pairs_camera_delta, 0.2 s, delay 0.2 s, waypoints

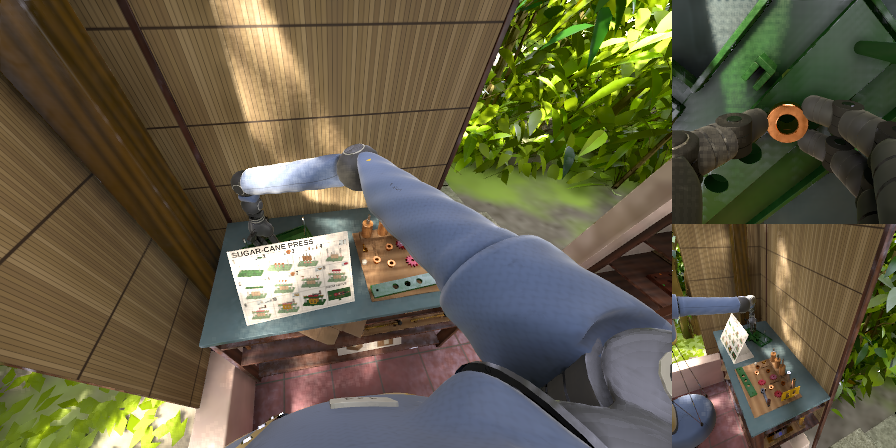R -314 107 1039, 2 69 72, -93 -25 26, 24, tips 0 -24 176, 15 23 177, -15 23 177. Base. Head -13 46. Camera 872, 0 -69 -72

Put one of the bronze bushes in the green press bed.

position x=+0 y=+3 z=+2 rotation rx=+0.1 ry=-0.1 rz=+0.1 grip=-1 index index_x=+0 index_y=+1 index_z=+0 middle middle_x=+0 middle_y=+1 middle_z=+1 | base forward=+0 left=+0 turn_left=+0.0 | head pan=+0.1 tilt=+0.0
